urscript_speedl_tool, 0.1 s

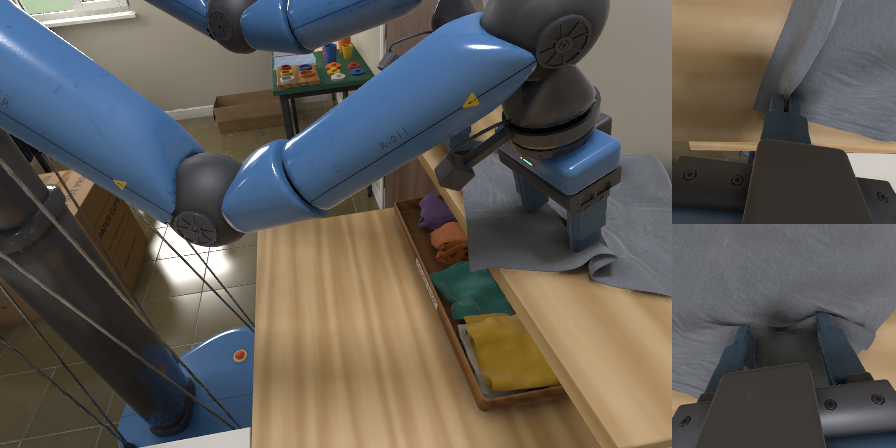R 221 270 308, 39 91 13, 32 0 -95, 60. L 158 267 487, 13 99 0, -1 1 -100, 2. Base. Camera 668, -5 65 76, 100 8 0

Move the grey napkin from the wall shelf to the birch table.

speedl(in_tool([0.063, -0.013, 0.027, 0.17, -0.03, -0.33]), a=5) # right
rq_move(91) # right
speedl(in_tool([-0.023, -0.007, -0.005, 0.05, 0.02, -0.35]), a=5) # left
rq_move(244) # left
set_base([0.000, 0.000, 0.00])
